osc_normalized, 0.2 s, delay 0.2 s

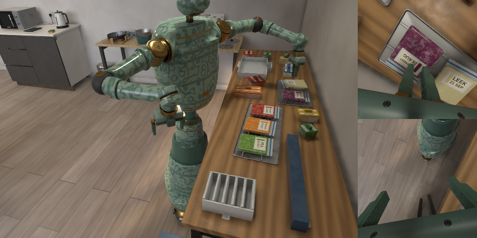R 294 -397 1094, -31 14 -94, 42 91 0, 110. L 362 608 1034, 7 -5 -100, -79 61 -8, 14. Base. Camera 972 -904 1702, -64 54 -55, 67 74 -6

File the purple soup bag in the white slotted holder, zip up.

[0.000, 0.000, 0.000, 0.000, 0.000, 0.000, -1.00, -0.010, -0.005, -0.121, 0.000, 0.000, 0.004, -0.01, 0.000, 0.000, 0.000]
